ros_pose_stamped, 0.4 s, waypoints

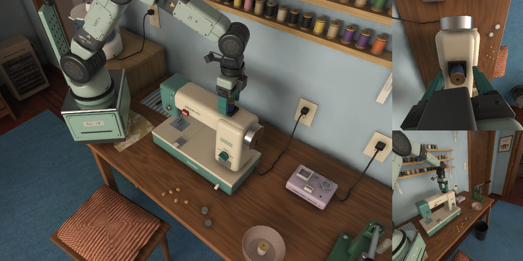R 484 -232 326, 0 0 -100, -60 -80 0, 70. Camera 337 -941 951, 4 69 -72, 100 -7 -2
pose: {position: {x: 0.4837, y: -0.2324, z: 0.3257}, orientation: {x: -0.949, y: 0.316, z: -0.001, w: 0.002}}
gripper: {position: 0.0699}

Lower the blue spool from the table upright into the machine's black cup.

pose: {position: {x: 0.4835, y: -0.2323, z: 0.3618}, orientation: {x: -0.949, y: 0.316, z: -0.001, w: 0.000}}
